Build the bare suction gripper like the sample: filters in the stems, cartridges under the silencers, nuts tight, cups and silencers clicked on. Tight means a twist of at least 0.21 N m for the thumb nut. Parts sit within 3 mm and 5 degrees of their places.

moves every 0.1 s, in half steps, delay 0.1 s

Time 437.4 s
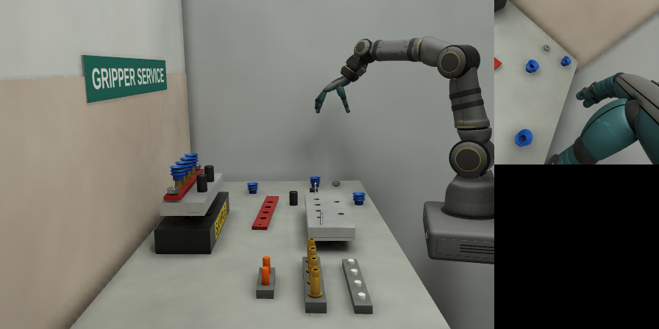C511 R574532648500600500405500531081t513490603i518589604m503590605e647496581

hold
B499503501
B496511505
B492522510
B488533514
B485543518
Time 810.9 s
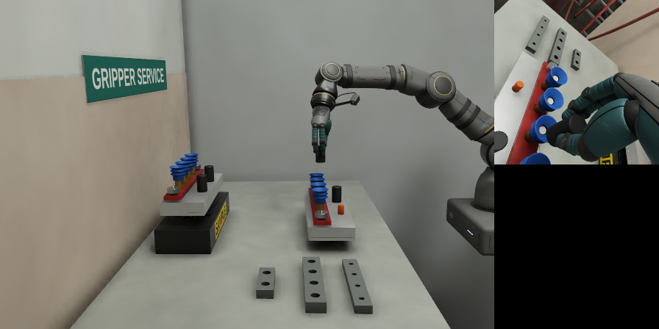C511 R551549549500600500458500409015t512525604i521550605m506554605e636514587

R530550395498478500500
R523568421498480500500
R516574447500480500500
R509568474500480500500
R504554488500480500500
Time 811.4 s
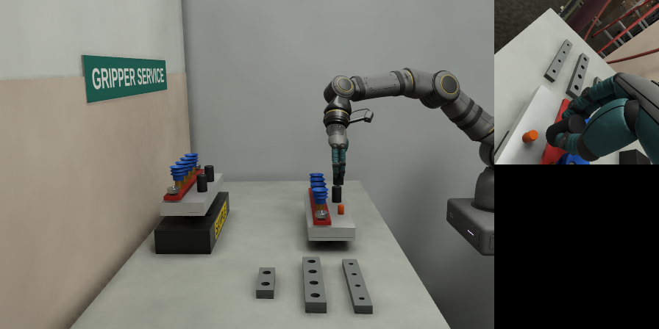C511 R557562530500600501474500403015t513524604i521550605m506554605e634516583

R502530498498486500500
hold
R500502502
R500500502
hold
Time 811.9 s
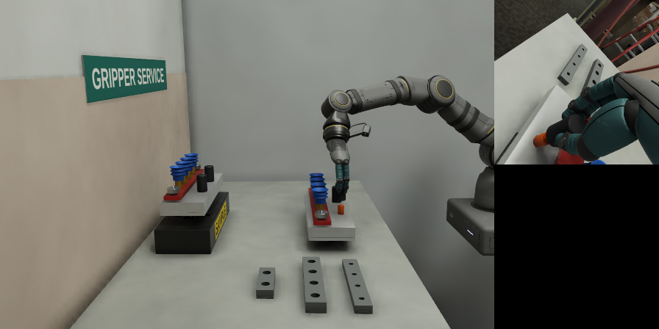C511 R557568529500600500482500402015t513524604i521550605m506554605e632518583

hold
hold
hold
R500498504
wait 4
R502504500
R504508500
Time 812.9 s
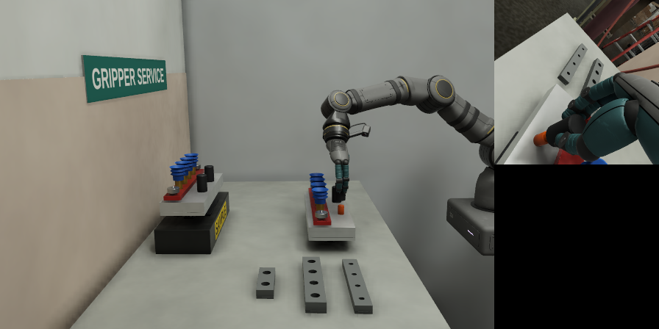C511 R557568529500600500482500402015t513524604i521550605m506554605e632518583

R504510500
R502510502
R500512502
R500512502
R500512502
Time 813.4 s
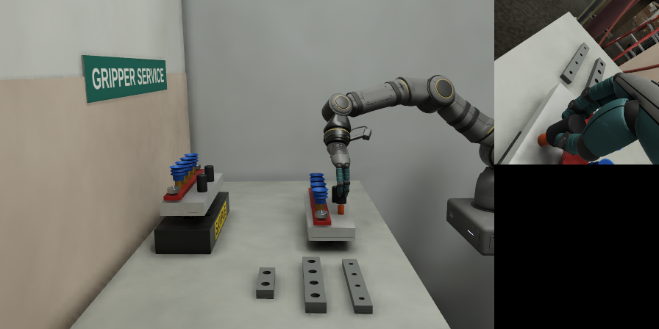C511 R558571529500600500482500402015t513524604i521550605m506554605e632518584

R500512502
R500512502e496504508
R500512502e496504508
R500512502e498504506
R500512500
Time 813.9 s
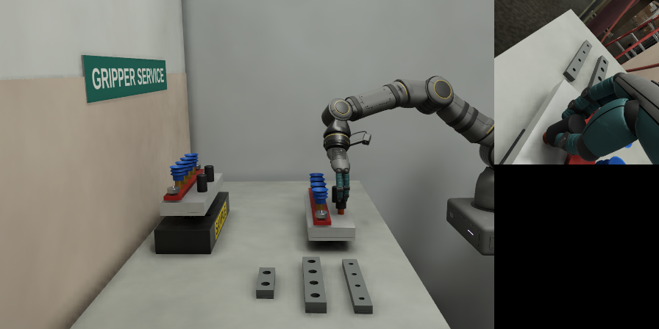C511 R558574529500600500482500402015t513524604i521550605m506554605e631518585

R502512500
R502512500
hold
R500502502
hold
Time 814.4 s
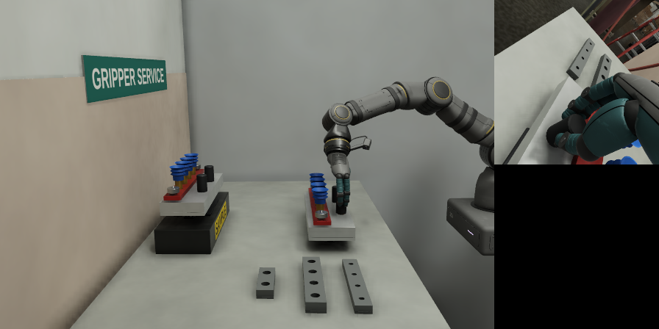C511 R558576529500600500482500402015t513524604i521550605m506554605e631519585

hold
R500504502t503525490
R500512502
R500516502
R500520502
R500520502
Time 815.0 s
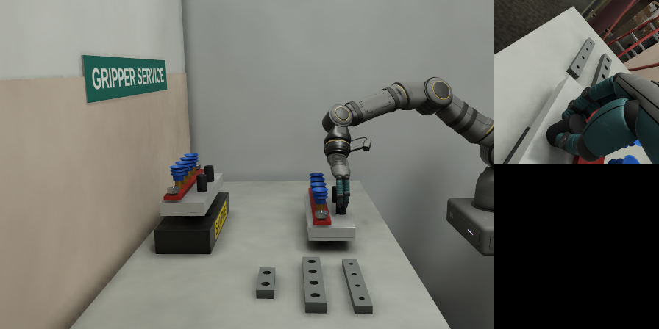C511 R558577529499600499482499402015t513524604i521550605m506553604e631519585

hold
R500510502502500498500
R500502502
R500496502
R500492502
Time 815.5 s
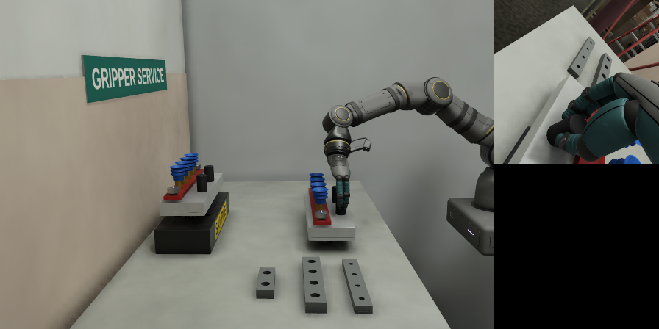C511 R558577529500600500481500402015t513524604i520550605m506553604e631519585

R500492502
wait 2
R500496502t502514496i498493498m499494498
R500498502t499500500i500499500m500499500
Rt500499500i500501500m500501500
Rt500499500i500501500m500502500
Rt500499499i500502499m500502499
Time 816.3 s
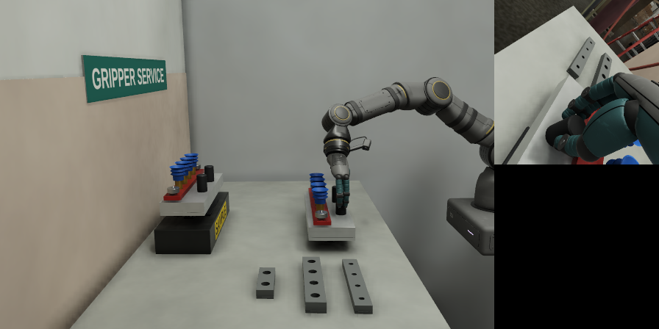C511 R558577529500600500482500402020t513522605i521553606m506556605e631519585

Rt500498500i500503500m500503500
Rt500492500i500511500m500508500
Rt500488500i499516500m500513500
R502496500t500484500i499518500m500517500
R502492500t500483500i499518499m499518500
R502482500t500482500i500517500m499518500
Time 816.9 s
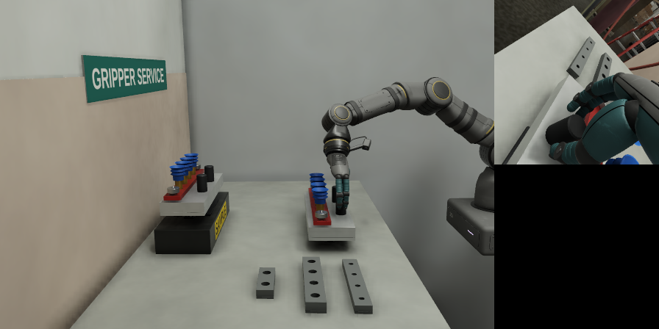C511 R558576529500600500481500402050t513508604i520571606m506571605e631519585

R500470502t500484499i500515499m499515500
R500452502
R502436502i500504499
R512424502
R526422507
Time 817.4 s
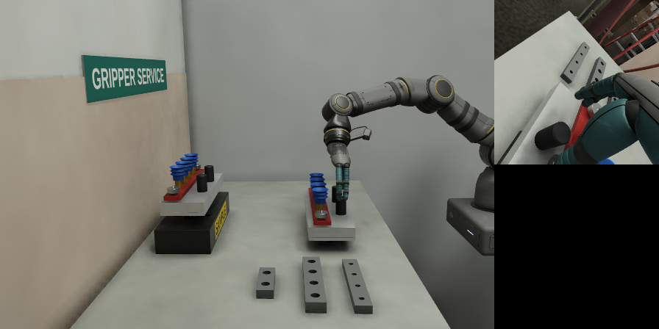C511 R558567529500600500482500402081t512490603i520588605m505589605e633516584

R548422512
R566424514
R571436517
R567450516
R564460514
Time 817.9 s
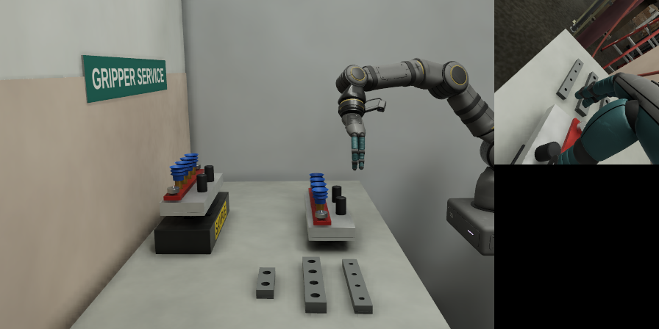C511 R570550531499600500481500402081t512490603i520589604m505589605e647505586

R560464512
R542474509
hold
hold
hold
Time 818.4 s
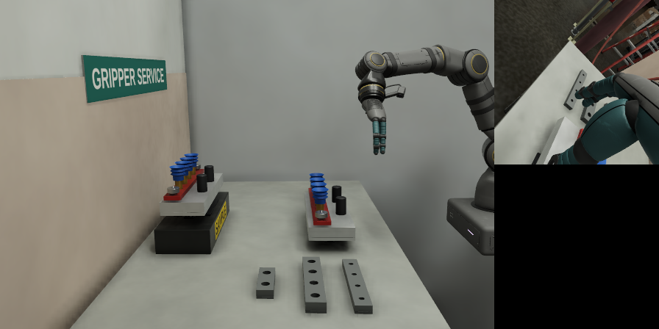C511 R580544533500600500481500402081t512490603i520589604m505589605e655500586

hold
hold
hold
hold
hold
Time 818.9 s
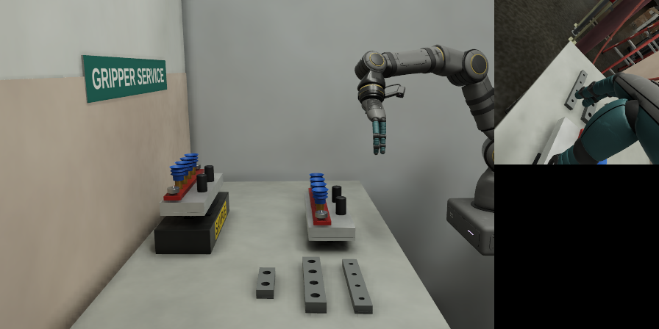C511 R580544533500600500481500402081t512490603i520589604m505589605e655500586

hold
hold
hold
hold
hold
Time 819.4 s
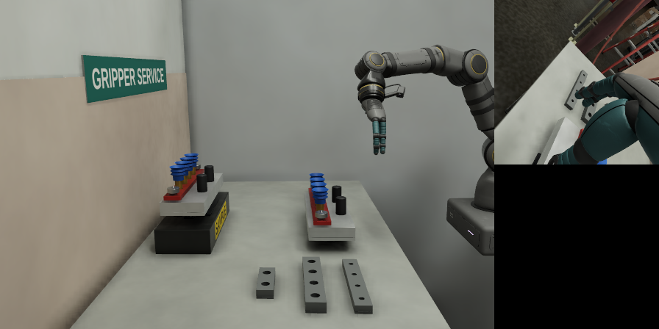C511 R580544533500600500481500402081t512490603i520589604m505589605e655500586

done
